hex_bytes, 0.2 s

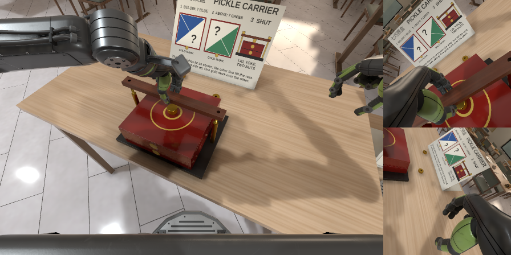R 366 286 276, 1 100 0, -38 0 93, 47, tips 15 16 124, 24 78 125, 6 78 125, -10 40 66, -21 39 59. L -59 330 342, 0 100 -1, -42 -1 -91, 24, tips 15 -26 124, 24 -65 125, 6 -65 125, -10 -43 56, -22 -42 51. Base. Head 0 55. Camera 504, 0 82 57, 100 0 0

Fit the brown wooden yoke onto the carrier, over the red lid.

8008008008008008008328008008008008008008008008008008008008008008008007FF80F80480C7FFE5E800800800800800800800800800800800800800800800800800800800800
